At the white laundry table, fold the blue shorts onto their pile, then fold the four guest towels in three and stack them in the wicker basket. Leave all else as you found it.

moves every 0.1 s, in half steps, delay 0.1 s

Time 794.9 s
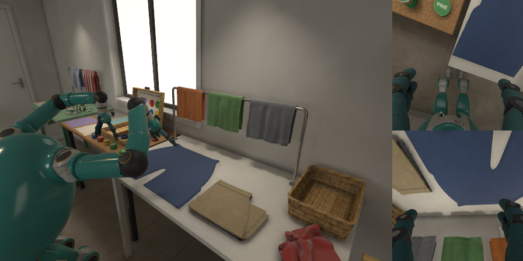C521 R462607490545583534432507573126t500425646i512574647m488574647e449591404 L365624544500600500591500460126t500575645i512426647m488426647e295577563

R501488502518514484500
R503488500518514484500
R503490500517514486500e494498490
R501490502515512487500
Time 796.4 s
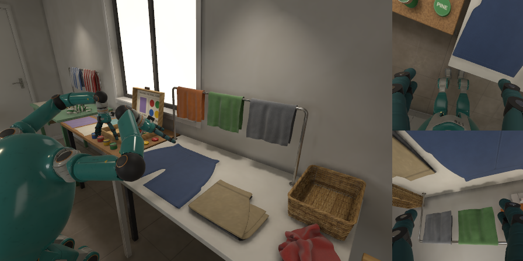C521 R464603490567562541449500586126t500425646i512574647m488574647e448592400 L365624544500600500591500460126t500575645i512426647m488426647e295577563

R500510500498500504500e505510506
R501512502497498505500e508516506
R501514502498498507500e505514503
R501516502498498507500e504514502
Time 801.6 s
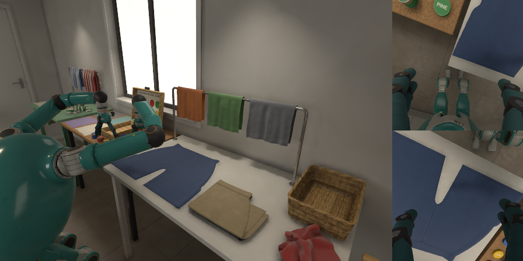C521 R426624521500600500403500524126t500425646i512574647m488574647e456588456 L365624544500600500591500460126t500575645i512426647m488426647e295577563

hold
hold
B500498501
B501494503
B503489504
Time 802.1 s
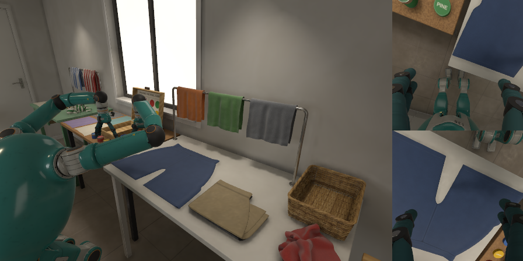C521 R426624522500600500403500524126t500425646i512574647m488574647e457588457 L365624544500600500592500460126t500575645i512426647m488426647e295577563

B504485506
B504481508
R500500500 B504478509
B505475510
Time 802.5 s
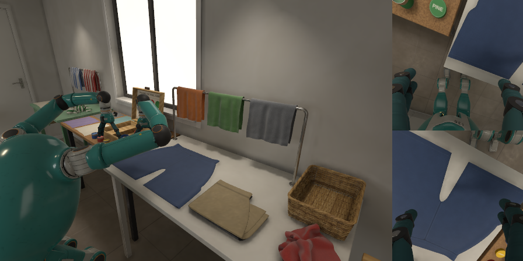C521 R432624523500600500402500522126t500425646i512574647m488574647e463588458 L371624544500600500592500462126t500575645i512426647m488426647e299577561

B506472512
B507470513
B508467514
B508465515
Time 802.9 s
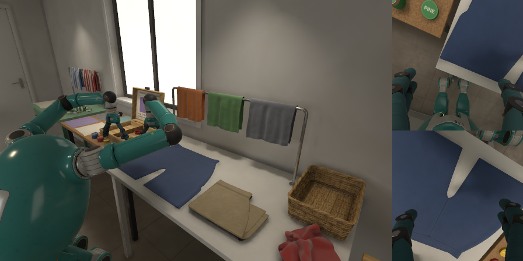C521 R442624524500600500402500518126t500425646i512574647m488574647e474588461 L380624543500600500594500465126t500575645i512426647m488426647e307577558

B508464515
B508463515
B508462516
B508463516
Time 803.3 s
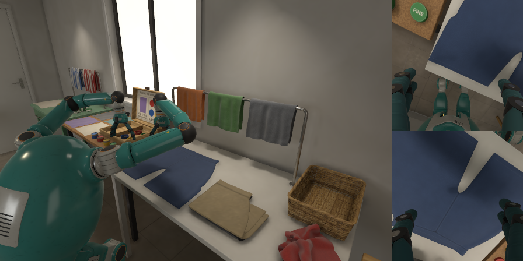C521 R454624527500600500401500514126t500425646i512574647m488574647e489588465 L391624543500600500595500469126t500575645i512426647m488426647e318577555

B508464515
B508465515
B508465515
B507467514
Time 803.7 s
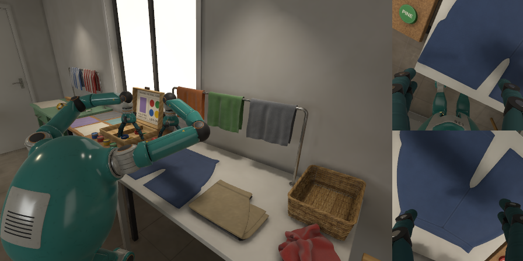C521 R466624530500600500400500509126t500425646i512574647m488574647e505588470 L403624543500600500597500474126t500575645i512426647m488426647e329577551

B507470512
B506473511
B505476510
B504478509
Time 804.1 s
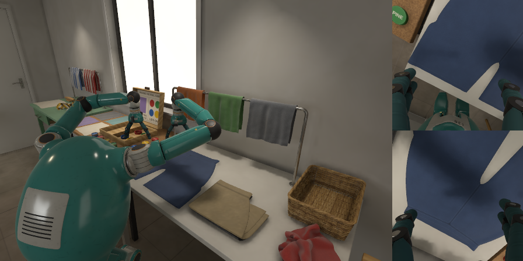C521 R476624533500600500400500505126t500425646i512574647m488574647e517588475 L412624544500600500597500478126t500575645i512426647m488426647e339577549

B504482508
B503486506
B502490504
B501494502
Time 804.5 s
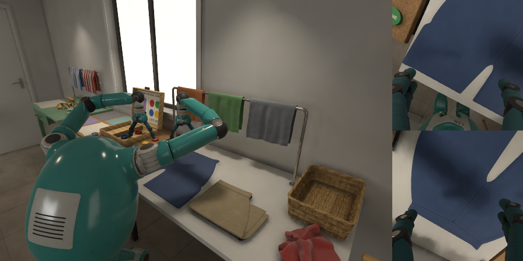C521 R482624535500600500400500503126t500425646i512574647m488574647e525588478 L418624545500600500598500480126t500575645i512426647m488426647e344577548

R499500498
hold
hold
hold
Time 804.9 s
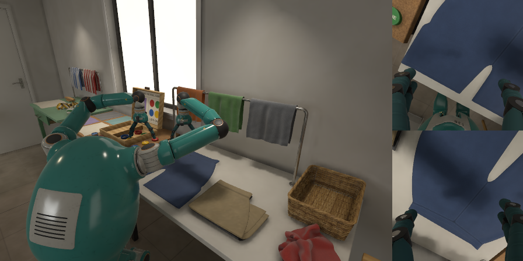C521 R483624535500600500400500503126t500425646i512574647m488574647e526588478 L418624545500600500598500480126t500575645i512426647m488426647e345577548

hold
R496502517500504500500t500501500i500499500m500499500 L489504502500502500500t500498501i500501501m500501501
R489502533500506500500t500507503i500494502m500494502 L476506502500506500500t500492503i500506502m500506502
R484504543502508499500t500504501i500498501m500498501 L469508503500508500500t500496501i500503501m500503501
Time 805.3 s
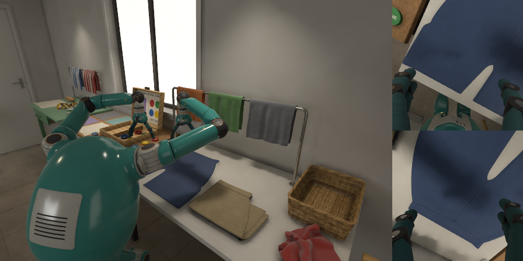C521 R482625538500600500400500505126t500426646i512573647m488573647e526588480 L417625545500600500598500479126t500574646i512426647m488426647e344578548

R484504546503510500500t500513504i500490503m500490503 L466510503500508500500t500487504i500510503m500510503
R485506550503510500500t500499498i500499499m500499499 L463514503500508500500t500501498i500500499m500500499
R483510554503512500500t500500498i500499499m500499499 L460516503500508500500t500500498i500501499m500501499
R483512557502512499500t500497497i500501498m500501498 L459516504500510500500t500503497i500499498m500499498
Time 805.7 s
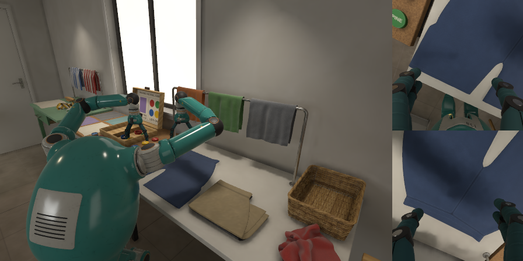C521 R479626548500600501401500512116t500433648i512566649m488566649e522589489 L409627545500600500596500473117t500566648i512433649m488433649e337579549

R483514560502512499500t500502499i500499499m500499499 L457520502500510500500t500495499i500505499m500505499
R481518561504514499500t500504499i500497499m500497499 L457522502500510500500t500497499i500508499m500508499
R483522560504514499500t500505499i500493499m500493499 L459524504498512501500t500493499i500506499m500506499
R483524560504514499500t500504500i500495500m500495500 L459526504498512501500t500496500i500501500m500501500
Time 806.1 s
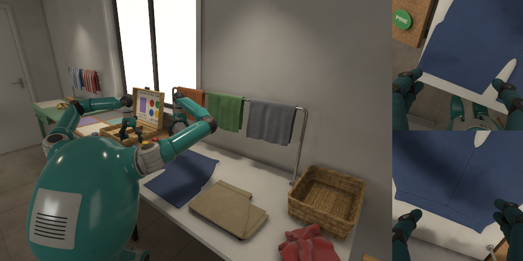C521 R475629561501600503403501522114t500434646i512565647m488565647e515591499 L399632546500600500594500465110t500565646i512438647m488438647e327583549

R483526560504516499500t500507500i500493500m500493500 L459528504500512500500t500488502i500507502m500507502
R483530560503516500500t500509500i500495500m500495500 L460530503500512500500t500498500i500505500m500505500
R484532558503514500500t500509500i500492500m500492500 L461532504500512500500t500492499i500508499m500508499
R487534556504516499500t500507500i500495500m500495500 L464532502500512500500t500494499i500508499m500508499e461512491
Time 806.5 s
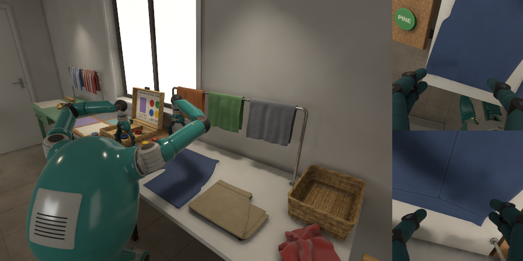C521 R471636575502600504406501533098t500443645i512558647m488558647e508594508 L390638547500600500590500457096t500557646i512444648m488444648e318587548

R489534554504516499500t500506500i500492500m500492500 L464532502500512500500t500493499i500510499m500510499
R489534552504514499500t500506500i500495500m500495500 L467534502500512500500t500494500i500505500m500505500
R488536550504514499500t500506500i500492500m500492500 L471536504500512500500t500494500i500505500m500505500
R489536546503516500500t500506500i500495500m500495500 L474534504500512500500t500493500i500505500m500505500
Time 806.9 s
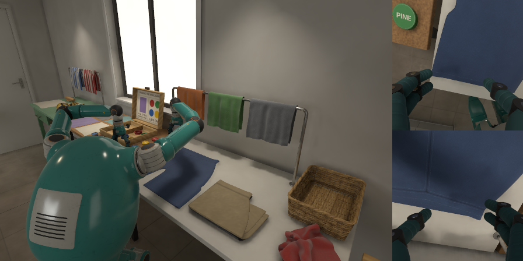C521 R468643587503600506410500544083t500450645i512550647m488550647e499597516 L383646547500600500586500448080t500550645i512452647m488452647e310590547

R491534545503514500500t500507500i500495500m500495500 L474534501500510500500t500493500i500505500m500505500
R493536541502514499500t500506500i500495500m500495500 L479536500500510500500t500493500i500505500m500505500
R494538536502514499500t500507500i500495500m500495500 L482536500500510500500t500493500i500505500m500505500
R496540535500514500500i500495500m500495500 L483536502500510500500t500496500i500505500m500505500
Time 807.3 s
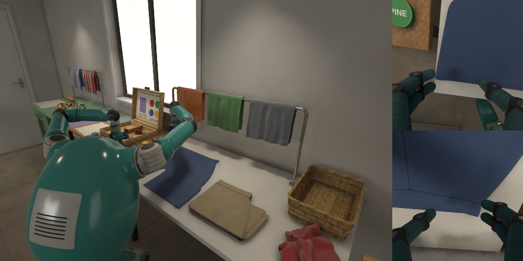C521 R466651596504600507416500554070t500457645i512544647m488544647e490601522 L378654547500600500581500441067t500542645i512457647m488457647e304594545

R496542532500514500500t500504500i500495500m500495500 L483536502500508500500t500496500i500505500m500505500
R497542527500512500500t500504500i500495500m500495500 L487536500500508500500t500497500i500505500m500505500
R497540524500510500500t500505500i500495500m500495500 L490532501501508502500t500496500i500505500m500505500
R499536520500510500500i500495500m500495500 L492528499501506502500t500499500i500501500m500501500
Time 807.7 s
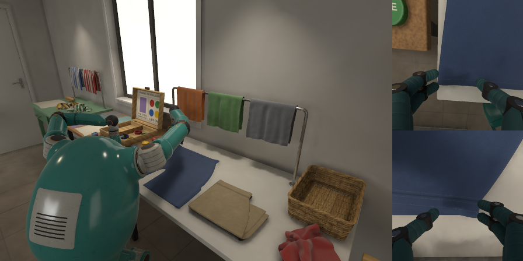C521 R466660603505600506422500562059t500462645i512539647m488539647e481606526 L375661548500600500577500436057t500537645i512463647m488463647e301599544

R499530517500508500500i500495500m500495500 L493524501500504500500t500490498i500507499m500507499e496506498
R498516510500504500500t500507499i500494499m500494499 L496514501t500499500i500503500m500503500e499500498
Rt500501500i500497500m500497500 L497504500500502500500t500492499i500507499m500507499
R501498502i500499500m500499500 Lt500503501i500500501m500500501
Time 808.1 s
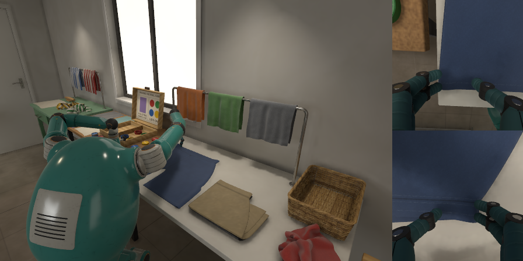C521 R465666606505600505425500566048t500468645i512533646m488533646e474609529 L374666548500600500575500434047t500532645i512468646m488468646e300600544

hold
hold
R500508500t500499500 L502510499i500499500m500499500
R502518499498500501500 L503520497
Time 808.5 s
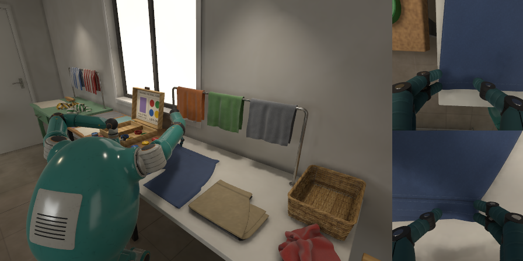C521 R465666606505600505425500566049t500467645i512533646m488533646e473609529 L373666548500600500575500434049t500533645i512468647m488468647e300600544

R502522499 L503524497
R502520499500500503500 L503522497
R502512499 L503514497
L502504499
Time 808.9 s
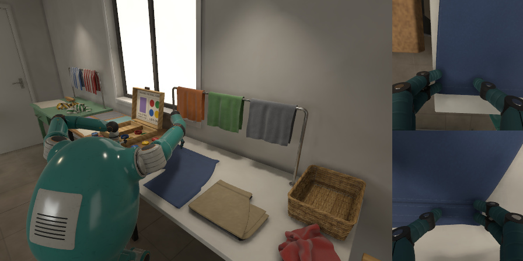C521 R466670605503600505425499566049t500466645i512533647m488533646e474611529 L374670547500600500575500434049t500533645i512467647m488467647e301603545

hold
Lt500501500
hold
R500504500 L500504500
R500506500 L500506500t500502500
R500508500
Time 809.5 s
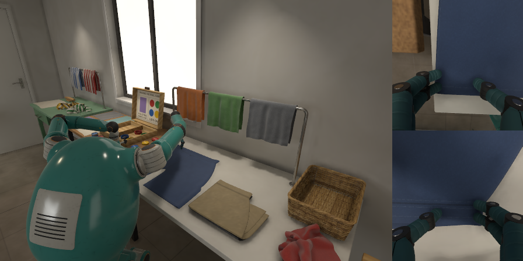C521 R466671605503600505425499566049t500466645i512533646m488533646e474612528 L374670547500600500575500434049t500533645i512467647m488467647e301603545

hold
R500508500 Lt500502501
hold
Li500499500
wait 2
Rt500504500i500497500m500497500 L500506500500498500500t500497500i500503500m500503500
Rt500513497i500490498m500490498 Lt500488498i500509499m500509499
Rt500521494i500484496m500484496 Lt500481495i500515497m500515497
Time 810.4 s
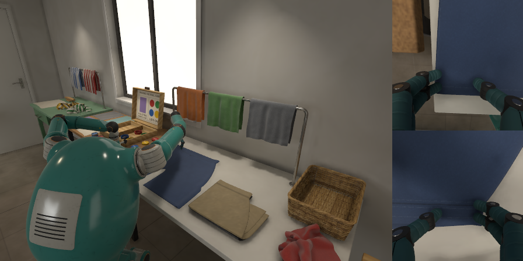C521 R466671605503600505425499566049t500466645i512533646m488533646e474612528 L374670547500600500575500434049t500533645i512467646m488467647e301603545

R501508502t500522493i500483496m500483496 Lt500481495i500515497m500515497
Rt500517495i500485497m500486497 Lt500485495i500513497m500513497
R500504500t500506500i500493500m500493500 L499504498t500494500i500506500m500506500
R500504500t500499503i500498502m500498502 Lt500500502i500502501m500502501
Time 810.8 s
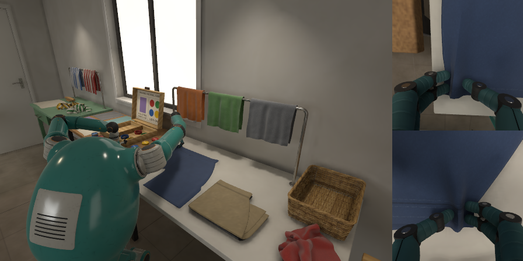C521 R466671605503600505425499566012t500488639i512517643m488516643e474612529 L374671547500600500575500434015t500514641i512482644m488482644e301603545

R501506502t500496504m500501502 L500504500t500504503i500499502m500499502
Rt500496503i500501502m500502502 Lt500504503
Rt500496502 L500506500
Rt500496502i500502502 Lt500504502
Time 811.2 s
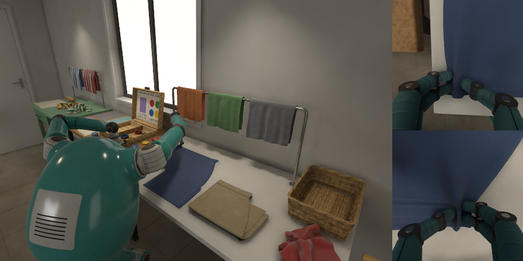C521 R466671605503600505425499566010t500487642i512515644m488514645e474612529 L374671547500600501575500434013t500514643i512484645m488484645e301603545

Rt500496502m500502501 Li500498501m500498501
Rt500496502i500503502m500503501 Lt500505502
Rt500493502i500506502m500506501 Lt500508503i500495502m500495502
R502508499t500489503i500510502m500509502 Lt500511503i500492502m500492502
Rt500488502i500511502m500510501 L500506500t500512503i500491502m500491502
Rt500489502i500511502m500509501 Lt500512502i500491501m500490501
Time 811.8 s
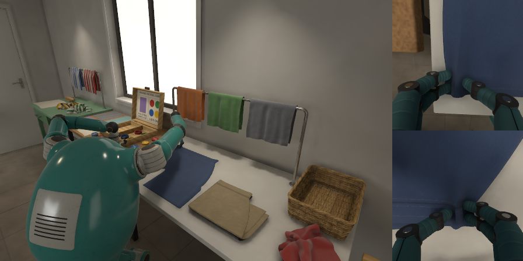C521 R466671605503600505425499566020t500482644i512518645m488520646e474612528 L374670547500600501575500434019t500518644i512481646m488481645e301603545

Rt500489502i500509502m500507501 Lt500512502i500492501m500491501
R501508502t500491502i500508502m500506501 L498506501t500511502i500493501
Rt500491502i500507502 Lt500510502i500494501m500494501
Rt500501500i500500501m500499500 Lt500499500i500501500m500501500
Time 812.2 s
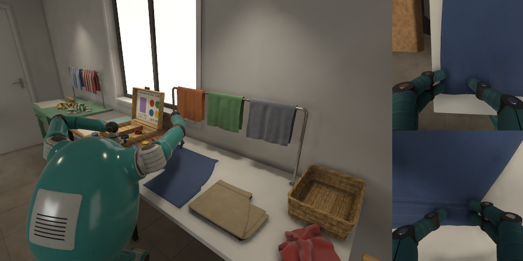C521 R466671605503600505425499566033t500474645i512524646m488526646e474612528 L374670547500600500575500434035t500526645i512474646m488474646e301603545

Rt500512497i500492498m500490498 Lt500486497i500511498m500510498
R500508500t500522492i500484495m500482495 L500506500t500475491i500520494m500520494
Rt500525489i500480493m500479493 Lt500470486i500525491m500524492
Rt500522490i500481493m500481493 Lt500477489i500520493m500520493
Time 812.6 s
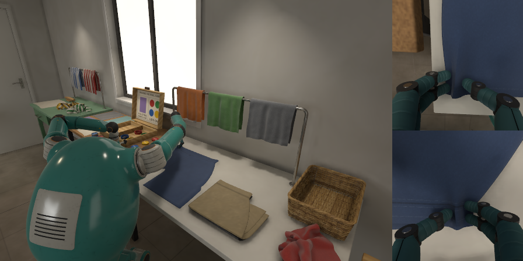C521 R466671605503600505425499566011t500488641i512515643m488516644e474612529 L374671547500600500575500434008t500511640i512486643m488485643e301603545

Rt500510497i500489497m500489497 L500502500t500490497i500510498m500510498
R501504502t500503501i500495500m500496500 L500504500t500496501i500505500m500504500
R501506502t500499503i500498501m500499501 L500506500t500501502i500501501m500501501
Rt500497503i500500501m500501501 L500508500t500503503i500500501m500500502
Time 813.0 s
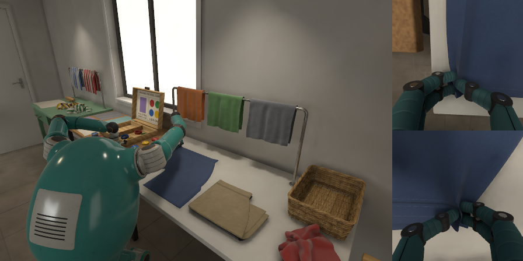C521 R466671605503600505425499566000t500493640i512510643m488511643e474612529 L374671547500600500575500434000t500505640i512491643m488490643e301603545

R501508502t500496503i500501502m500501502 Lt500504503i500499501m500499502
Rm500502501 Lt500504503i500498502m500498502
Rt500494503i500504502m500503502 L498508501t500507503i500496502m500495502
Rt500491503i500507502m500506502 Lt500510503i500493502m500493502
Rt500491503i500508502m500506502 L498506501t500511504i500492503m500492503
Rt500490503i500508503m500506502 Lt500511504i500491503m500491503
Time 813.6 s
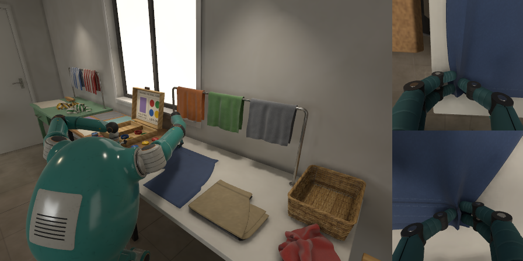C521 R466671605503600505425499566006t500489643i512511644m488513645e474612529 L374671547500600501575500434003t500510642i512490644m488489644e301603545

R500510500t500491503i500508503m500506502 Lt500511504i500492503m500492503
R500508500t500499501i500502501m500500501 Lt500505503i500497502m500497502
Rt500507498i500496499m500494498 L500508500t500500501i500501500m500500501
Rt500514495i500490497m500488496 L500508500t500495499i500505499m500504499
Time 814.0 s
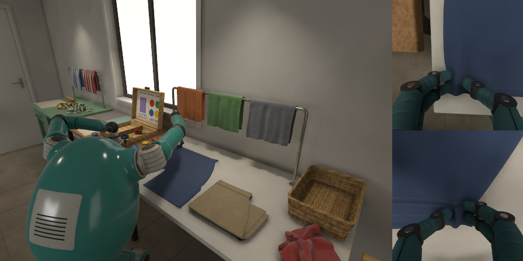C521 R466671605503600505425499566016t500483644i512515646m488517647e474612529 L374670547500600501575500434015t500516645i512484646m488484646e301603545

Rt500515494i500489496m500487495 Lt500490496i500508497m500508497
Rt500519490i500484493m500484493 L498506501t500485494i500513496m500512496
Rt500515493i500486495 Lt500484492i500514494m500513495
Rt500519489i500483492m500483492 Lt500480489i500517492m500517493
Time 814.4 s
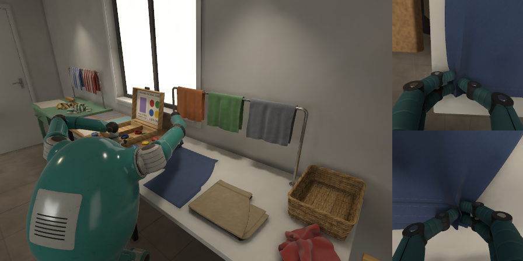C521 R466671605503600505425499566000t500494641i512509643m488509644e474612529 L374671547500600500575500434000t500508642i512490644m488490644e301603545

Rt500520488i500482492m500482492 L500504500t500480488i500517492m500517492
L500506500t500481489i500515493m500515493
R500508500t500518489m500483492 Lt500483491i500514494m500514494
Rt500517490i500484493m500484493 L500506500t500484492i500513495m500513495
Rt500516491i500485493m500485493 Lt500485492m500512495
Rt500520488i500482491m500482491 Lt500479487i500518491m500518492
Rt500521487i500481491m500481490 Lt500477485i500520490m500519490
Lm500520490
hold
R501506502 Lt500477485
L500506500
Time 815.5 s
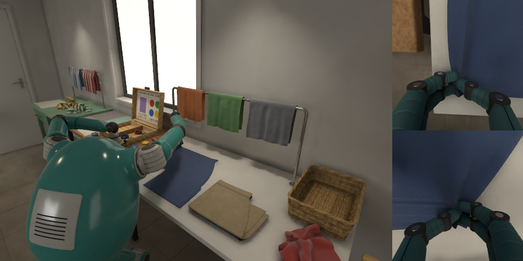C521 R466671605503600505425499566000t500495641i512508644m488507644e474612528 L374671547500600501576500434000t500506642i512493644m488493644e301603545

hold
hold
R502500499 L502494499
R503494497502500499500 L503482497
R503488497503500500500i500481490 L506472498501502502500
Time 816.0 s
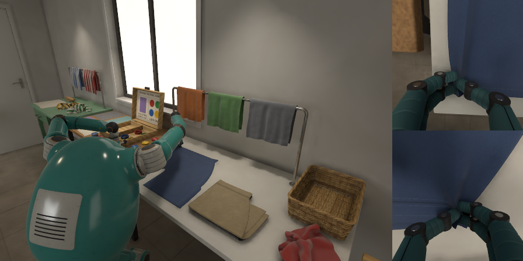C521 R466671605503600505425499566000t500495641i512507644m488507644e474612528 L374670547500600500575500434000t500506642i512494644m488493644e301603545

R503482495503500500500 L507464496t500476485
R503476495503500500500 L512460492503500503500
R503476495506500500500 L512458490e521470506
R506476495506500500500 L515454487501500504500
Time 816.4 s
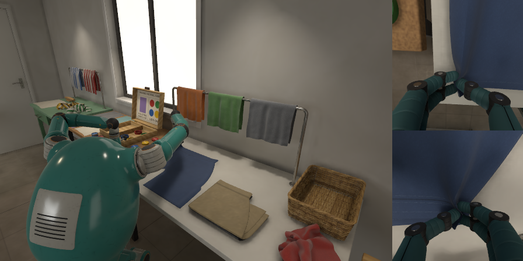C521 R466667604503600507425498566000t500495641i512507644m488507644e479610527 L376663546499600502575502434000t500505642i512494644m488493644e303600545

R509476492506500500500 L519452486
R508478491506500500500 L523452483503502503500
R509476492508500501500 L524448482504502505500
R509476492510498502500 L529448478504504505500
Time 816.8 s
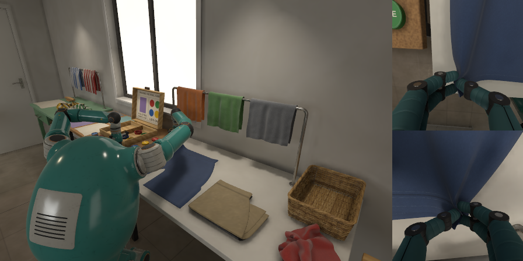C521 R468662603504599511425495566000t500496641i512507644m488507644e486607524 L380653543496600503575505434000t500505642i512494644m488493644e308593547

R511478491510498502500 L534450476504504505500
R511480488510498502500 L536450472504504505500
R511482488511498501500 L539452469504504505500
R512482490511498501500 L541454468504504505500e561460500
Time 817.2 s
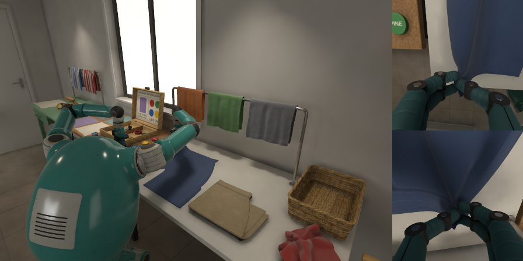C521 R470657601502598519424489564000t500496641i512507644m488507644e495605520 L387641538493600507572510432000t500505642i512494644m488493644e318587548

R512482490510498502500 L542456466504502505500
R512484490510498502500 L541460468504502505500
R509488489508500501500 L539466469
R508490491506500500500 L535470473503502503500
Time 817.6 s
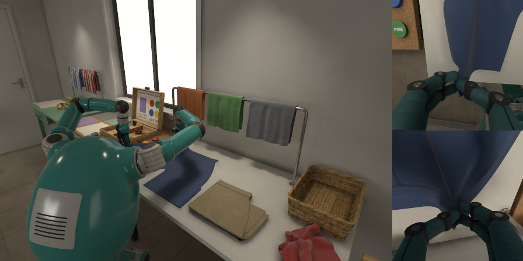C521 R473653599501596527423483562000t500496641i512507644m488507644e502604514 L396632531490599510570515430000t500505642i512494644m488493644e332579548

R508490493504498502500 L529474478
L517484486501502502500
L505496496
hold
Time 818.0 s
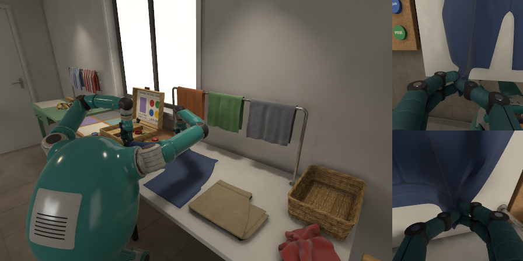C521 R474651597500595531423480561000t500496641i512507644m488507644e505604512 L402626526488599512569517430000t500505642i512494644m488493644e340574547

hold
hold
hold
hold
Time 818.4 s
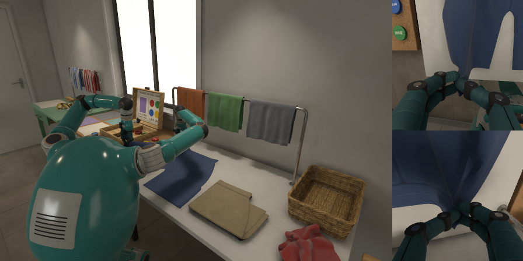C521 R474651597500595530423481561000t500496641i512507644m488507644e505604512 L402626526488599512569517430000t500505642i512494644m488493644e340574547

hold
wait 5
B498497501
B495492503
B492487504
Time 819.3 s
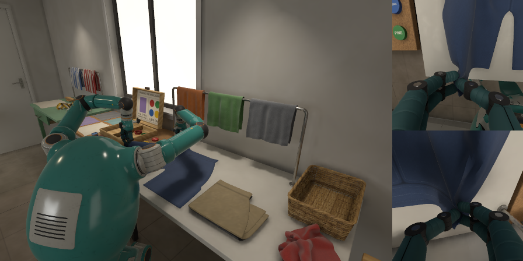C521 R474652597500595530423481561000t500496641i512507644m488507644e506604512 L402626526488599512569517430000t500505642i512494644m488493644e340574546

B489482506
B486478507
B484474508
R502498499503500500500 B483471509
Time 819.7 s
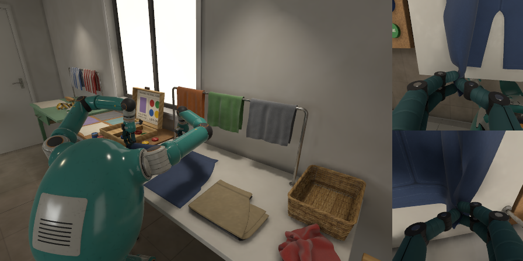C521 R478652592500595530422481559000t500496641i512507644m488507644e511604508 L407626519488599512570517431000t500505642i512494644m488493644e345574540

R502500499 B481468511
B480466511
B479465511
B479464512
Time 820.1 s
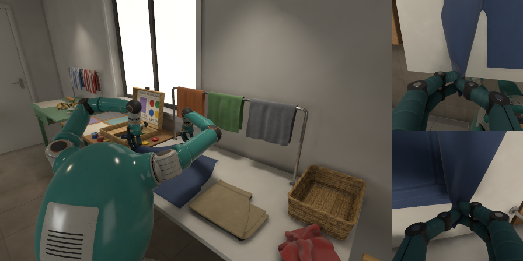C521 R486651583499595531420480557000t500496641i512507644m488507644e521604500 L418626508487599511573517433000t500505642i512494644m488493644e354574527

B478463513
B478463512
B479464511
B480466511
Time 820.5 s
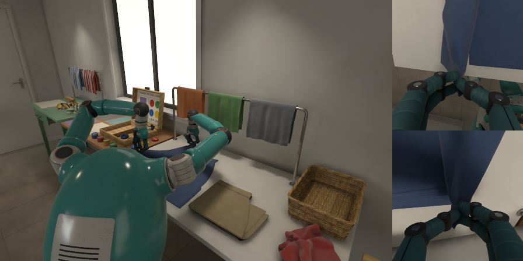C521 R495651574497595531418480554000t500496641i512507644m488507644e533604492 L429626496487599511575517436000t500505642i512494644m488493644e365574513

B481469510
B483472509
B485474508
B487478508
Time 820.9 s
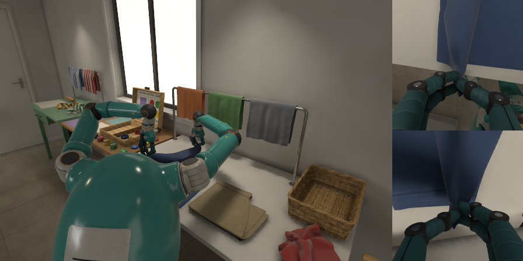C521 R502651566496595531416480551000t500496641i512507644m488507644e543604486 L439626487487599511577517438000t500505642i512494644m488493644e374574501

B489483506
B492487504
B495492502
hold
